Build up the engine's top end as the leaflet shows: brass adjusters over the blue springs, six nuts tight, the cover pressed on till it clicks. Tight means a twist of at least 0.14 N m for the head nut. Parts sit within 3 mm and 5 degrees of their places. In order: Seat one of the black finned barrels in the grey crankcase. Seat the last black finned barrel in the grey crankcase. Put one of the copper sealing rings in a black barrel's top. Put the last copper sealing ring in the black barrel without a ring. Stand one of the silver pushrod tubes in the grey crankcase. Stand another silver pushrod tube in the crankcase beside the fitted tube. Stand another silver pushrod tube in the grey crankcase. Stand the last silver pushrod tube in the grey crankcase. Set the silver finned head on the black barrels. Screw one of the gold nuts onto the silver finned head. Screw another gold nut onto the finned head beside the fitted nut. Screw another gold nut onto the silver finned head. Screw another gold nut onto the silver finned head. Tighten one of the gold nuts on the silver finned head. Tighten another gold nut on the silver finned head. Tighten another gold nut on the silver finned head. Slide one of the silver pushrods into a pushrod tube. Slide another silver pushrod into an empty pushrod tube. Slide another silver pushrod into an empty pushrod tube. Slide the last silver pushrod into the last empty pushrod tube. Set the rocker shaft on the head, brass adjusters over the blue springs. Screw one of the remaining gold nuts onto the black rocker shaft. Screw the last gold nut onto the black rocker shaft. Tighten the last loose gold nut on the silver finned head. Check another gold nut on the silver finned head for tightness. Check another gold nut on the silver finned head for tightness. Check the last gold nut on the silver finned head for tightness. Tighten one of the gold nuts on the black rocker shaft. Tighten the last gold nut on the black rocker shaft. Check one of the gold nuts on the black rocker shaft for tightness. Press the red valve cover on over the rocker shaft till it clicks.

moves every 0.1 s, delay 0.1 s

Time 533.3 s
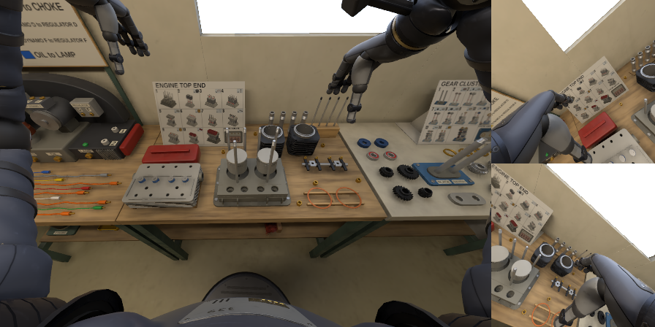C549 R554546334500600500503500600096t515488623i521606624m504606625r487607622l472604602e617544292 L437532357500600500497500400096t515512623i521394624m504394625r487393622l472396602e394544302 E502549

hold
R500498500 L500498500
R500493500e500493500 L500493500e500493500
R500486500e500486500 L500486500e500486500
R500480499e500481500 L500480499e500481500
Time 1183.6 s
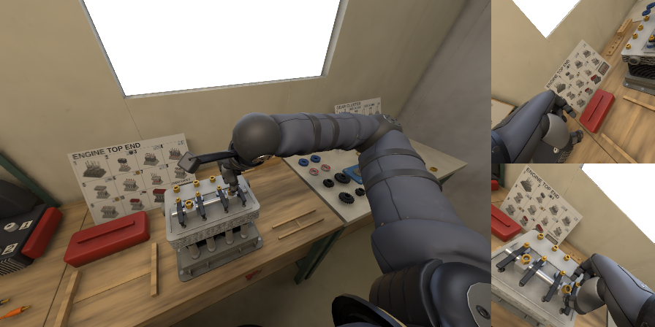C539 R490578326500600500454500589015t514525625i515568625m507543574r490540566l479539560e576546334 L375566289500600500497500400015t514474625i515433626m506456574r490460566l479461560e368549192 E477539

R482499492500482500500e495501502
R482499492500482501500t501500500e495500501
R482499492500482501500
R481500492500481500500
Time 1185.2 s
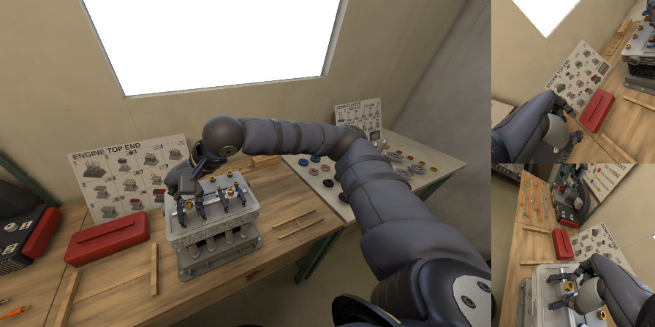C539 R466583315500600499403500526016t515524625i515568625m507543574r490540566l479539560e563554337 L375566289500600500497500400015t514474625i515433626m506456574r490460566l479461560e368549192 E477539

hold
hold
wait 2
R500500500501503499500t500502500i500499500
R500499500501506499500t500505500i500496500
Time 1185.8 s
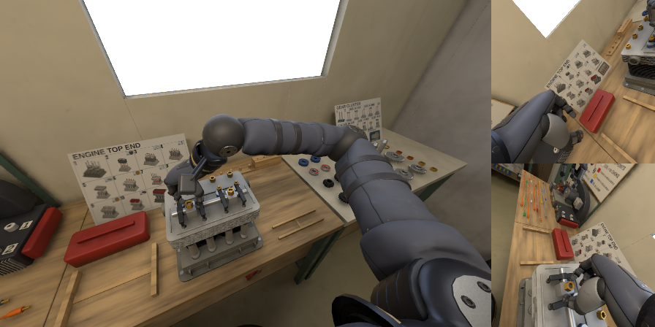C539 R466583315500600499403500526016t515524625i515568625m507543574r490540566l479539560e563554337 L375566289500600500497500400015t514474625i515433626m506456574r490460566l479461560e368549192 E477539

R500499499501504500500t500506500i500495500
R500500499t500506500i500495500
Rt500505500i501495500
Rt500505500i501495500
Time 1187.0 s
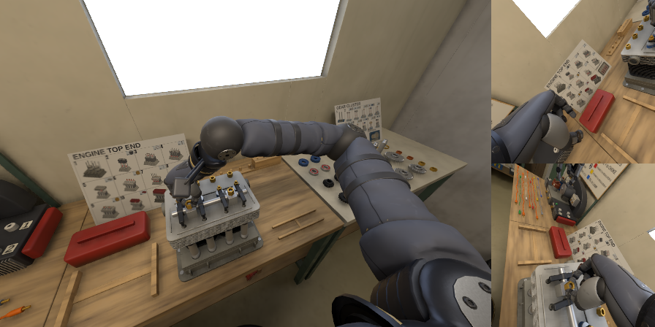C539 R466583315500600500405500531001t514536624i517561625m507544570r490540562l479540555e562553337 L376566289500600500497500400015t514474625i515433626m506456574r490460566l479461560e368549192 E477539

Rm500500497r500500497l500500498
hold
Ri508460475m500500497r500501498l500501498
hold
R500499501500502500500
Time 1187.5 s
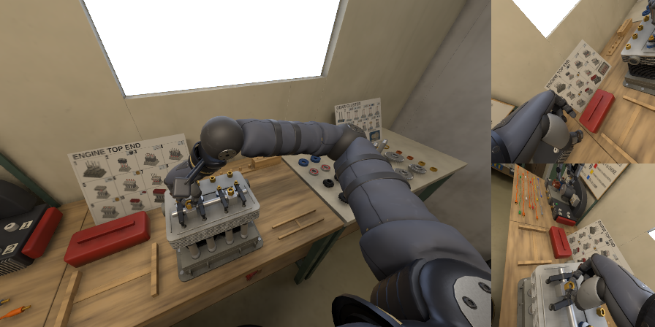C539 R466583315500600500405500530001t514536624i516560625m507544566r490540558l479540553e562553337 L376566289500600500497500400015t514474625i515433626m506456574r490460566l479461560e368549192 E477539

R500499501500507500500t509540477m500501498r500501498l500501499
R500500501500512500500e494492500
R500500501500515500500
R500499501500516500500r499502499
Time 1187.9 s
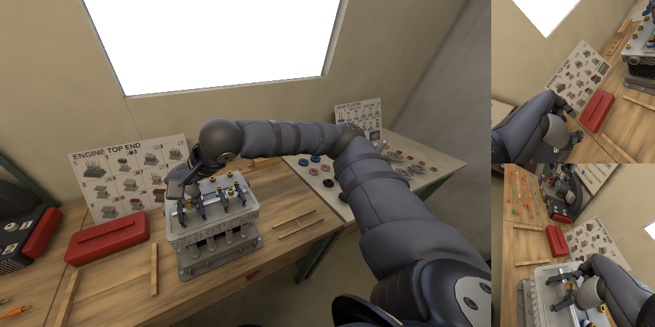C539 R466583315500600500408500539002t513536624i516560625m507545563r490541556l478542551e561552337 L375566289500600500497500400015t514474625i515433626m506456574r490460566l479461560e368549192 E477539

R500499502500516499500
R501499502501516499500
R501499502501516500500t514540476i508461476
R501499502500515500500
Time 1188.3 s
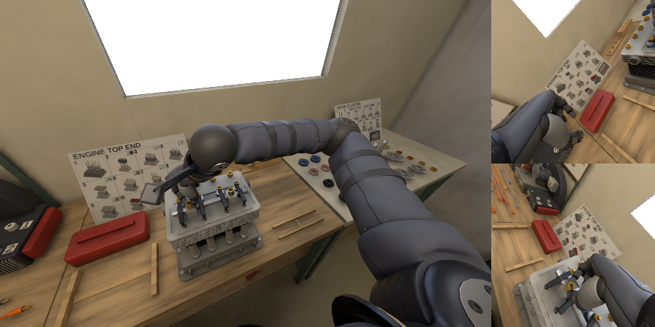C539 R466583315500600500419500559001t510536623i517560625m507545563r490543556l478542551e557549338 L376566289500600500497500400015t514474625i515433626m506456574r490460566l479461560e368549192 E477539

R501499502500510500500
hold
Rt516541476
hold
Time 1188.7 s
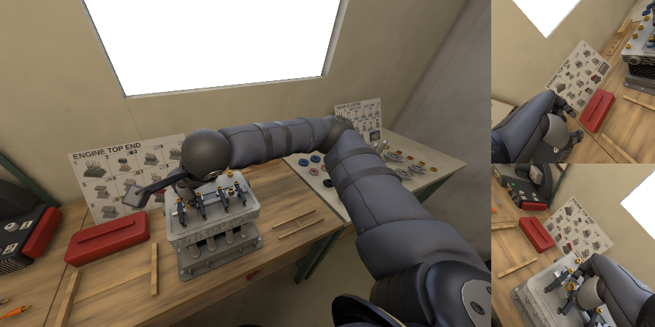C539 R466583315500600500428500569001t509536623i517560625m507545563r490543556l478542551e554548338 L376566289500600500497500400015t514474625i515433626m506456574r490460566l479461560e368549192 E477539

R501500500500500500500
Rt517541476i508462477
hold
hold
R500500500500500500500t518541475
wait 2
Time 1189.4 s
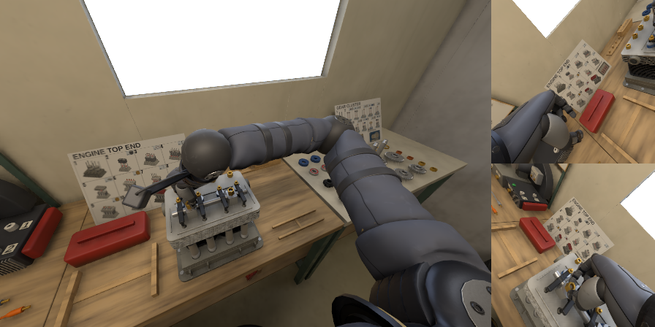C539 R466583315500600500427500568001t509536623i517560625m507545563r490543556l478542551e554549338 L376567289500600500497500400015t514474625i515433626m506456574r490460566l479461560e368549192 E477539

Rt519541475
Rt519541476i508463478
Rt510521492i502481492
Rt499500500i500500501
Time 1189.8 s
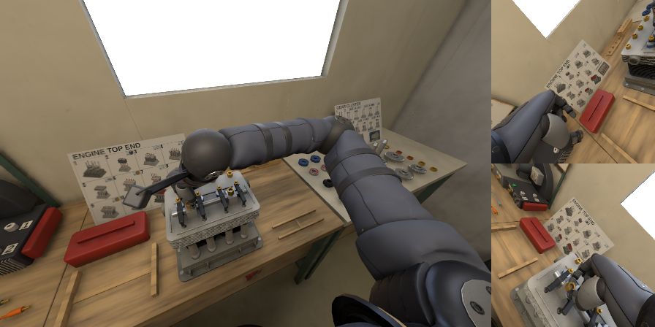C539 R466583315499600500427500568001t510536623i516560625m507545563r490543556l478542551e554549338 L376566289500600500497500400015t514474625i515433626m506456574r490460566l479461560e368549192 E477539

Rt500499500i501502500
R501500500t501498500i501503500
Rt501497499i500503499
Rt503491500i500507500m500499503r500498502l500499502
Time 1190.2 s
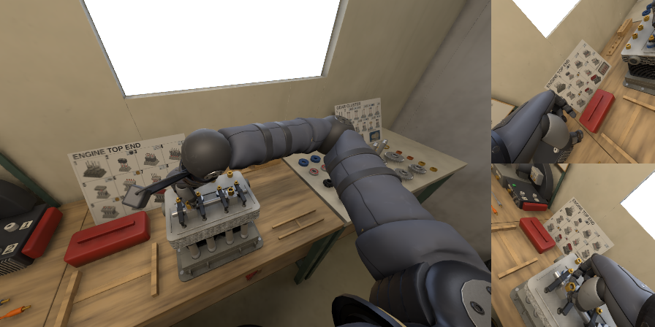C539 R466583315500600500427500569005t509533624i516563625m507545563r490543556l478542551e554549338 L376566289500600500497500400015t514474625i515433626m506456574r490460566l479461560e368549192 E477539

Rt504492500i499507500m500499507r500499504
Rt504495501i499503501m500498507r500497504l501498505
Rm499500506r500499506l500499504
Rt502500501m499500504r500500504l500500503
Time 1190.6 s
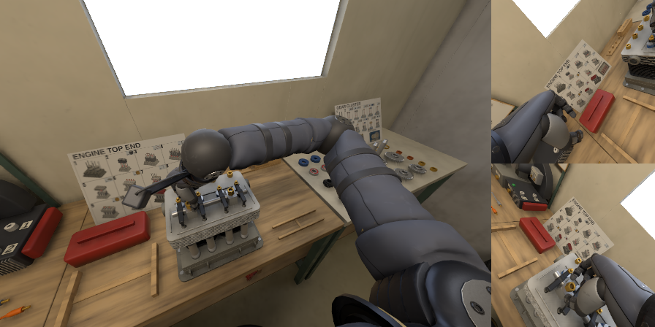C539 R466583315500600500427500569016t513525624i516570625m507543569r490541559l478540554e554549338 L376566289500600500497500400015t514474625i515433626m506456574r490460566l479461560e368549192 E477539

Rm500500502r500500504l500500502
Rm500500502
Rm500501502r500500502l501500501
Rl501500501
Rr500500501
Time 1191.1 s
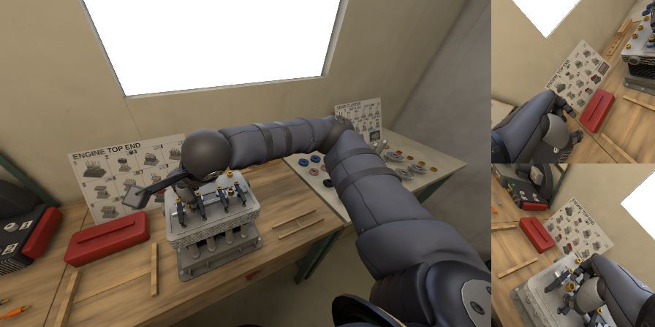C539 R466583315500600500427500569016t515525625i515569626m506543574r490540565l479540558e554548338 L376566289500600500497500400015t514474625i515433626m506456574r490460566l479461560e368549192 E477539

Rl500499501 Lt501501500i500497500m500500501
Lt500510501i500487502m499499513
Lt500524502i503475502m498486535
Lt500532499i506470499m498456546
Lt501526497i505478497m499447533
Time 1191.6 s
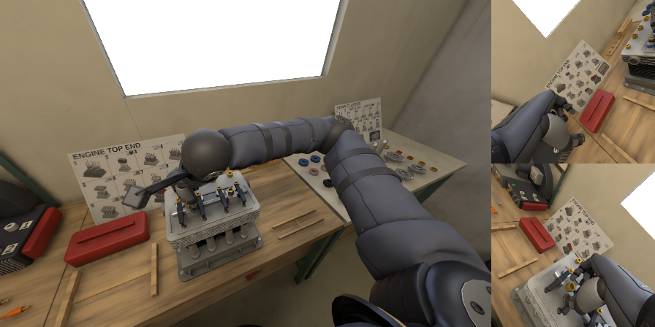C539 R466583315500600500427500569016t515525625i515569626m506544574r490540566l478539559e554548338 L376566289500600500497500400035t515486627i516417628m505455592r490460566l479461560e368549192 E477539

Li505488497m502458514
Lt500506498m502476501
hold
hold
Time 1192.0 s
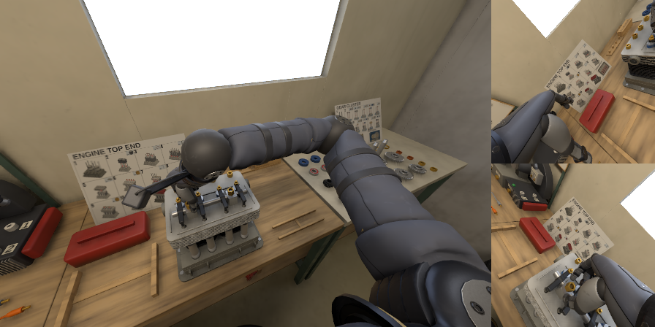C539 R466583315500600500427500569016t515525625i515569626m506544574r490540566l478539559e554548338 L376566289500600500497500400096t515511623i523396625m506398626r490460566l479461560e368549192 E477539

hold
hold
hold
R501493501500501499500 L500508506500498500500t500498501i501501500m501503500
R503486503 L501517512499496500500t500495501i501504500m501505500
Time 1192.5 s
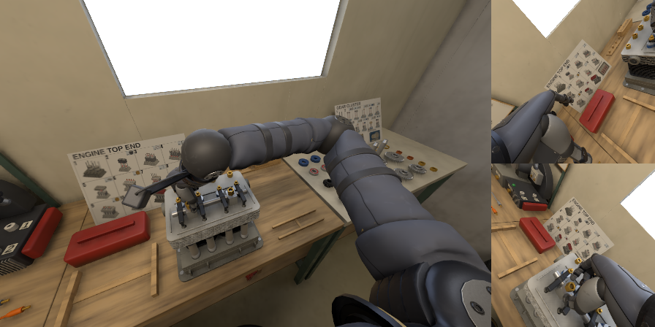C539 R466583315500600500427500569016t515525625i515569626m506544574r490540566l478539559e554548338 L375567289500600500498500400096t515512623i523395625m506394625r490460566l479461560e368549192 E477539

R510484507 L501521515499495500500t500495501m500501500
R519487512 L501521515499495500500t500492502i500499500m500501501r500500499l500500499
R527491516 L502520515499495500500t500497500m500504500r499500500l500499500
R531494518 L503520515499495500500t500495500i500498499r500500501
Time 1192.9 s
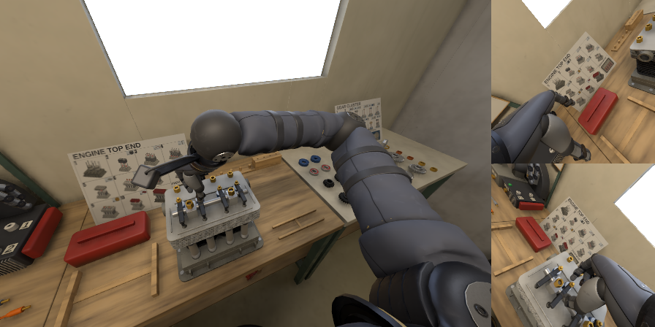C539 R471577318500600500428500569016t515525625i515569626m506544574r490540566l478539559e559546337 L376576295500600498505498400090t515505625i524401627m506397626r490460566l479461559e367549195 E477539

R533495519 L502521514499494500500i500500499m500504500r500500501l500500501
R532495518 L501521514499494500500t500496500i500504499m500505500
R532495518 L500521514499495500500t500497500i500504498m500505500
R532495519500499500500e539502485 L501520515500495500500t500496500i500505498m500505500
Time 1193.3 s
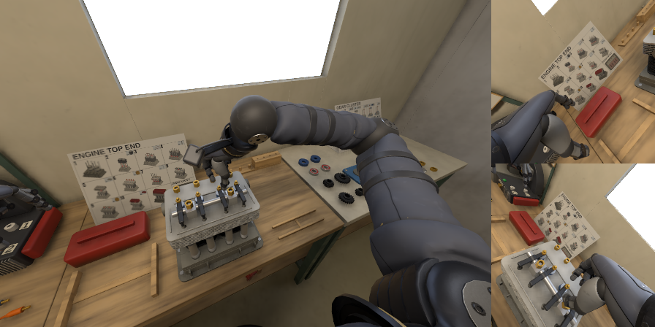C539 R485575327500600500428500569016t515525625i515569626m506544574r490540566l478539559e575548334 L376585301501600496513496401080t515500625i523405627m506404625r490460567l479461560e366550200 E477539

R533495519e539502483 L501520514499495500500t500496500i500501499m500505500
R533495519e536503482 L501520514499495500500t500496500i500505500m500505500
R532496519 L501521514499495500500t500496500i500506500m500505500
R532495519 L501521515499495500500t500496500m500505500e500498516
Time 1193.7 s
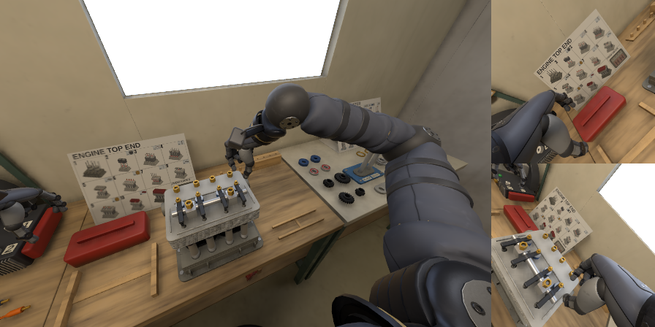C539 R499573335500600500427500569016t515525625i515569626m506544574r490540566l478539559e592549327 L377594308502600495520494402070t515495625i523411625m506410625r490460567l479461560e366550207 E477539

R532495519 L501520515499495500500t500496500i500505500m500505500e500498517
R532495519501499499500 L501519515500495500500t500496500i500505500m500505500
R532495519 L501521514499495500500t500496500i500505500m500505500
R532496518 L501521514499495500500t500496500i500505500m500505500
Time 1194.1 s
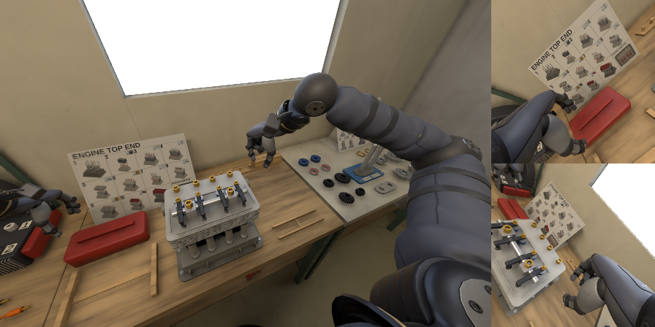C539 R513570343501600501427500568016t515525625i515569626m506544574r490540566l478539559e604551319 L377602314503600493528493404058t515490625i523418625m506416625r490460567l479461560e366551214 E477539

R532496519 L501520514499495500500t500496500i500505500m500505500
R532495519 L501520514499495500500t500496500i500505500m500505500
R532495518 L501521514499494500500t500496500i500504500m500505500
R532495518 L501521514500495500500t500496500i500505500m500505500
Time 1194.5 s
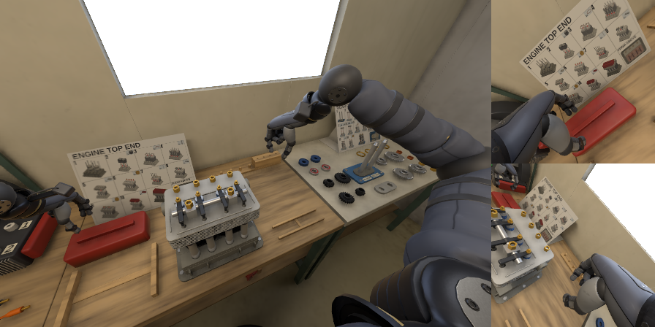C539 R527568351501600501427500568016t515525625i515569626m506544574r490540566l478539559e613552310 L378611320504600491535491407047t515485625i523424625m506423625r490460567l479461560e366553222 E477539

R532495519 L501522514500495500500t500496500i500504500m500505500
R532495519500499500500 L501522513499495500500t500496500i500503500
R529496517 L501522509t500496500m500502500
R523497513 L500520504500499500500m500501500r500500499
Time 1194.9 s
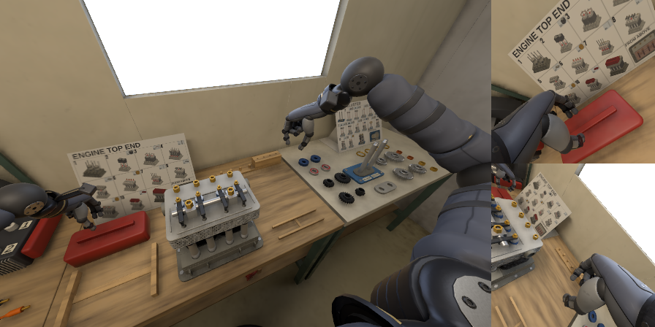C539 R541566359501600501426500567016t515525625i515569626m506544574r490540566l478539559e618553304 L378621326504599490541489410037t515481625i523428625m506428625r490460567l479461560e368556230 E477539

R513498507 L499512500t500494499i500504500m500504499r500500498l500500498
L500504499t500498500i500501500m500501500r500500499l500500499
Li500499500m500499500
Lr500500501l501500501
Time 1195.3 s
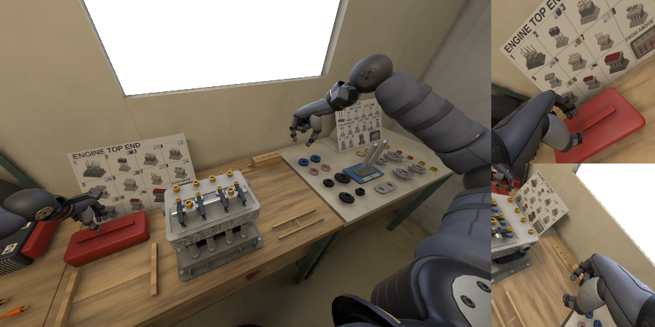C539 R546566362501600501426500567016t515525625i515569626m506544574r490540566l478539559e620553302 L378625326505599490542489410031t515477624i523431625m506431625r490460565l478461559e368558231 E477539

hold
hold
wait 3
L499500501
hold
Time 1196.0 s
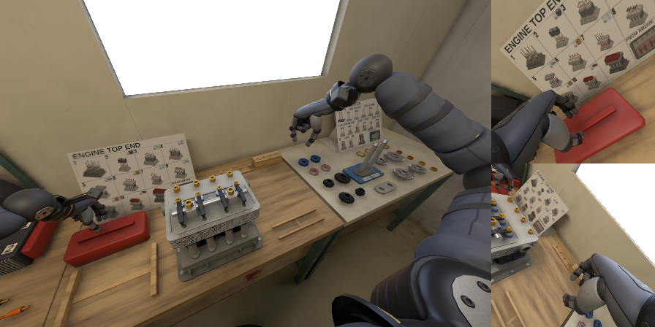C539 R546566362501600501426500567016t515525625i515569626m506544574r490540566l478539559e619553302 L378625326504599491542490410033t515477625i523429625m506429625r490460566l479461560e368558231 E477539

L500500500
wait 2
L501508498e500499500
L502516497
L502518497
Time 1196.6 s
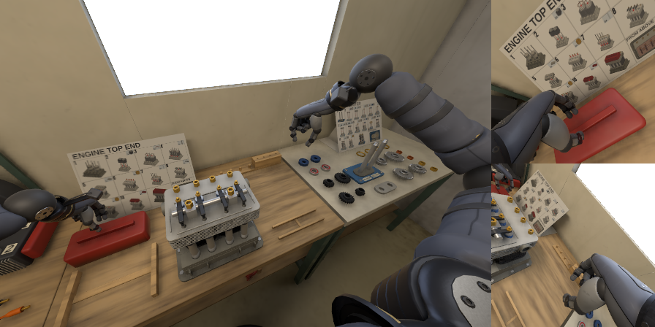C539 R546566362501600501426500567016t515525625i515569626m506544574r490540566l478539559e619553302 L378627326504599491542490410033t515477625i523429625m506429625r490460566l479461560e368558231 E477539

L502517498500499500500
L501515499
L500512500
L500508500
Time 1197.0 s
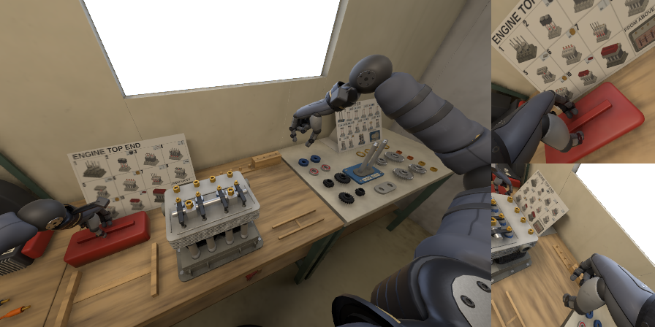C539 R546566362501600501426500567016t515525625i515569626m506544574r490540566l478539559e620553302 L379634326505599491542490410033t515477625i523429625m506429625r490460566l479461560e368561232 E477539

hold
hold
Lt500495500i501503500m500504500
Lt500494500i501504500
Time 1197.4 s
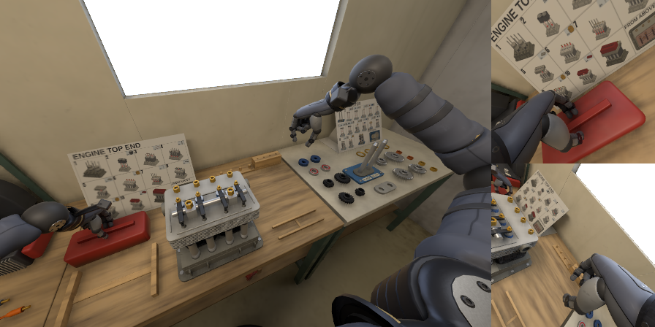C539 R546566362501600501426500567016t515525625i515569626m506544574r490540566l478539559e619553302 L379636326504600491543490410032t515477625i523429625m506429625r490460566l479461560e368562233 E477539

Lt500495500m500505500
Lt500495500i500504500m500505500
Lt500496500i500504500m500505500
Lt500496500i500505500m500505500
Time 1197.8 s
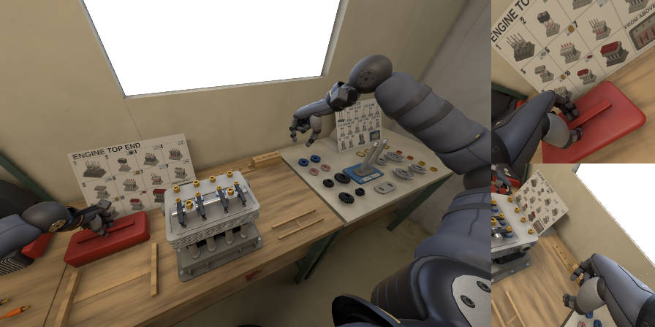C539 R546566362501600501426500567016t515525625i515569626m506544574r490540566l478539559e619553302 L379636326504600491543490410020t515470625i524433625m506436625r490460566l479461560e368562232 E477539

Lt500495500i500505500m500505500
Lt500495500i500505500m500505500
Lt500500499i499506500m500499500
Lt500501499i499506500m500499499
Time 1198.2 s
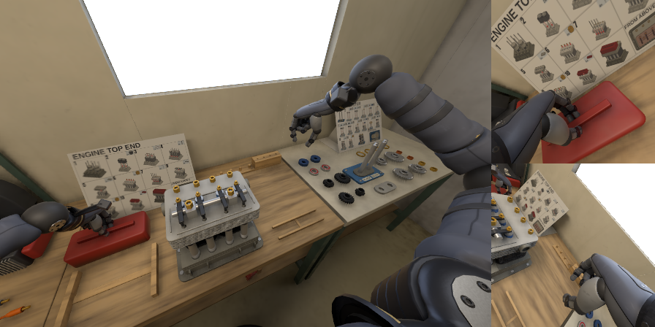C539 R546566362501600501426500567016t515525625i515569626m506544574r490540566l478539559e619553302 L379636326504600491542490410013t515467625i524438626m506439626r490460566l479461560e368562233 E477539

Lt500493498i499502499m500504498
Lt501482495i499506497m500509497r500499498l500500498
Lt502474491i498510495m499512495r500500497l500500497
Lt503473489i498512495m499513494r500500497
L499501499t503474490m499514494r500500497l501500497
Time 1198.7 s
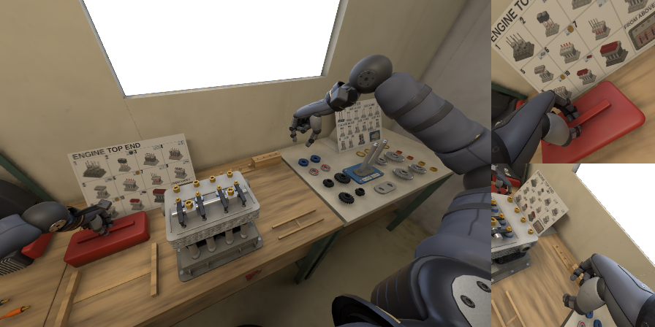C539 R546566362501600501426500567016t515525625i515569626m506544574r490540566l478539559e619553302 L379636326504599491542490410011t515465624i524439625m507439625r490460564l479461558e368562233 E477539

Lr500500497
Lr500500497l501499498
Li498512496r500500497l500500498
hold
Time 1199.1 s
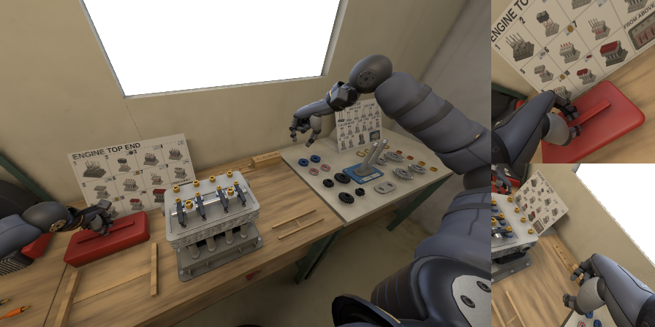C539 R546566362501600501426500567016t515525625i515569626m506544574r490540566l478539559e619553302 L379636326504599491542490410010t515465624i523439625m507439625r490460561l479461555e368562232 E477539

Lr500499497l500500498
hold
L499499499
L499491499r499499499l500499499
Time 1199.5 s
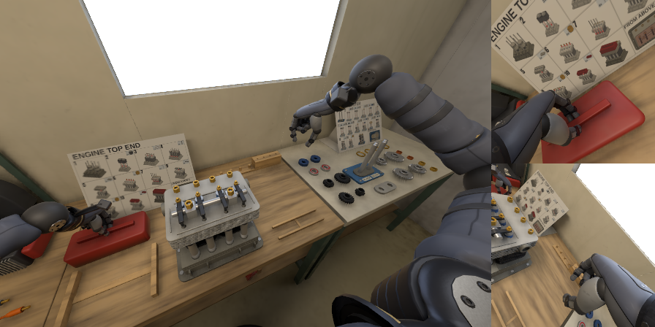C539 R546566362501600501426500567016t515525625i515569626m506544574r490540566l478539559e619553302 L379636326504599491542490410010t515465624i523439625m507439625r490459557l479460552e368562232 E477539

L500482500
L501473501
L504469500t502475490r500498499l500499499
L510463500e499485499
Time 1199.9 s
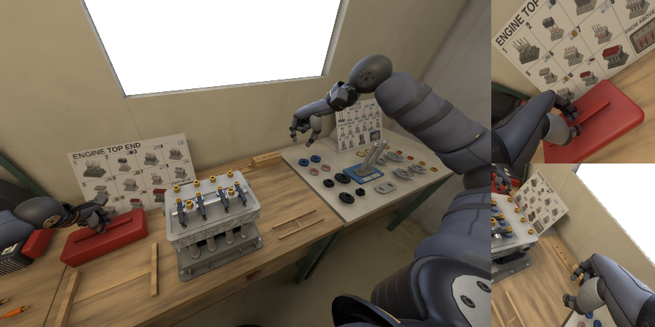C539 R546566362501600501426500567016t515525625i515569626m506544574r490540566l478539559e620553302 L379630325505599490543489410010t515465624i523439625m507439626r490459557l478459551e368560231 E477539

L516459500e501482500
L520455500500501500500e500483500
L521455499e501485502
L521454499e502482504
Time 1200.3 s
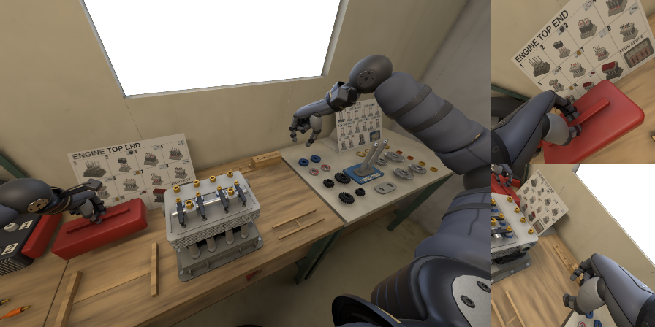C539 R546566362501600501426500567016t515525625i515569626m506544574r490540566l478539559e620553302 L385614325504599491542490410010t515465624i523439625m507439626r490457556l478459551e368553230 E477539

L521455499e503482506
L521454499t502476490m499515493e504483508
L521454499e504482507
L521454499e506480510
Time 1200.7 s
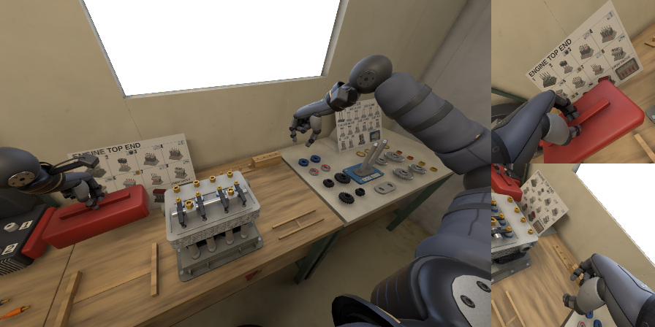C539 R546566362501600501426500567016t515525625i515569626m506544574r490540566l478539559e620553302 L394594325504599491542490410010t515465624i523439625m507439626r490457556l478459551e369546232 E477539

L522455499e507479510
L524457499e508479511
L527458499500501500500e509480513
L532463499e511480515
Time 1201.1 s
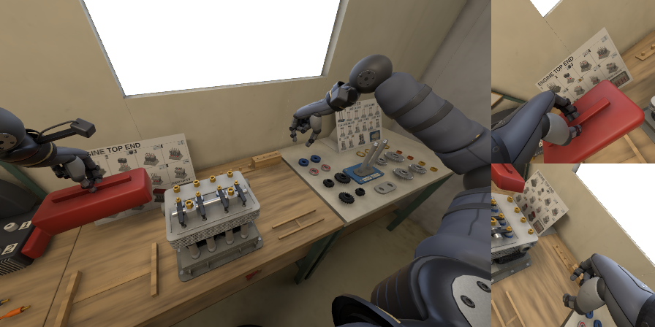C539 R546566362501600501426500567016t515525625i515569626m506544574r490540566l478539559e620553302 L403575324504599491542490410010t516465624i523439625m507440626r490457556l478459551e372537236 E477539

L538470498e513480517
L543479498e515482520
L546485498e516484522
L548491498500501500500e518486524
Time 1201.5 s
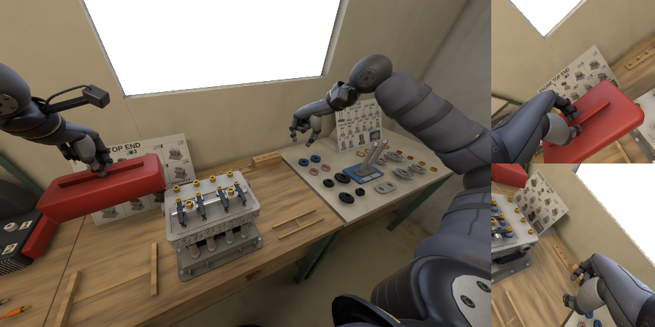C539 R546566362501600501426500567016t515525625i515569626m506544574r490540566l478539559e620553302 L419563324504599491541490409010t516465624i523439625m507440626r490457556l478459551e377529244 E477539

L548495498e520486524
L548497498e522486524
L548496497e524487525
L549496497t501476490i499512496m498516492e527487525
